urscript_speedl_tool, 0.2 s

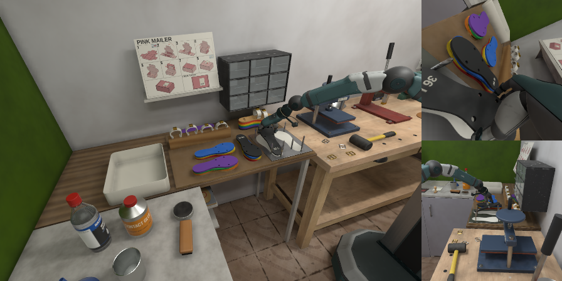R 282 593 986, 3 92 39, -100 0 6, 53, tips 15 0 125, 15 92 126, 6 45 64. Base. Camera 1581, -3 54 84, 100 6 0

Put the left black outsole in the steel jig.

speedl(in_tool([0.034, 0.005, 0.136, -0.05, -0.14, -0.12]), a=5)
rq_move(153)
set_thumb([0.000, 0.000, 0.000])
set_index([0.000, 0.000, 0.000])
set_middle([0.000, 0.000, 0.000])
set_base([0.000, 0.000, 0.00])
